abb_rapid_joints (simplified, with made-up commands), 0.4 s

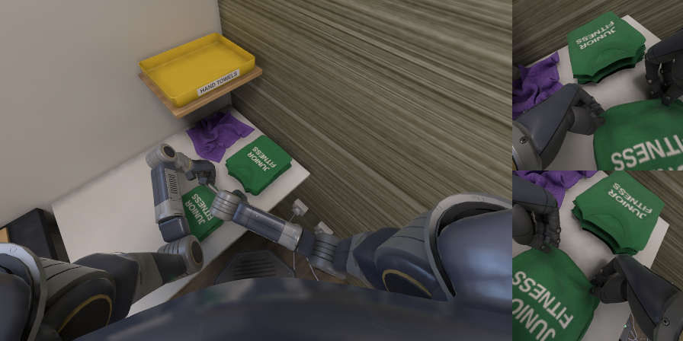R joints -25 11 -35 87 -13 -90 108, 340 75 818, -9 39 -92, 69 -64 -34, 1, tips 16 37 126, 22 52 126, 9 53 126, -13 47 122, -28 49 109. L joints -16 19 30 77 21 -91 -56, 451 147 824, -28 -4 -96, -64 75 16, 1, tips 15 -37 124, 21 -54 127, 1 -53 126, -13 -48 122, -28 -49 110. Torso joints 666. Base. Head -6 60. Camera 99 -6 1510, 50 -5 -87, -11 -99 0
T_ROB_R: MoveAbsJ [-25.0,11.5,-35.4,87.4,-13.1,-90.1,108.4], v10, fine, tool0;
T_ROB_R: g_MoveTo 0.8;
T_ROB_R: Set_thumb [15.9,37.0,125.6];
T_ROB_R: Set_index [21.6,52.4,126.2];
T_ROB_R: Set_middle [8.8,53.1,126.3];
T_ROB_R: Set_ring [-12.6,47.1,121.5];
T_ROB_R: Set_little [-27.8,48.9,109.4];
T_ROB_L: MoveAbsJ [-15.8,19.1,29.8,77.2,21.1,-90.6,-56.2], v10, fine, tool0;
T_ROB_L: g_MoveTo 1.1;
T_ROB_L: Set_thumb [14.7,-37.4,124.4];
T_ROB_L: Set_index [20.8,-54.2,126.5];
T_ROB_L: Set_middle [1.0,-52.7,125.8];
T_ROB_L: Set_ring [-12.8,-47.6,122.1];
T_ROB_L: Set_little [-27.8,-48.8,109.5];
Set_torso [665.9];
Set_base [0.0,0.0,0.0];
Set_head [-6.1,60.0];

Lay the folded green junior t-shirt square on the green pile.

T_ROB_R: MoveAbsJ [-24.7,10.9,-35.2,88.0,-13.2,-89.9,108.6], v10, fine, tool0;
T_ROB_R: g_MoveTo 0.0;
T_ROB_R: Set_thumb [21.7,85.7,95.9];
T_ROB_R: Set_index [18.2,26.1,112.4];
T_ROB_R: Set_middle [4.7,38.5,118.6];
T_ROB_R: Set_ring [-12.6,47.5,121.5];
T_ROB_L: MoveAbsJ [-15.8,19.3,29.8,77.3,21.0,-90.8,-55.9], v10, fine, tool0;
T_ROB_L: g_MoveTo 0.0;
T_ROB_L: Set_thumb [22.0,-81.9,97.6];
T_ROB_L: Set_index [18.2,-26.9,112.1];
T_ROB_L: Set_middle [4.9,-38.8,118.0];
T_ROB_L: Set_ring [-12.6,-47.3,121.8];
T_ROB_L: Set_little [-27.7,-49.3,109.1];
Set_base [-0.3,0.1,0.0];
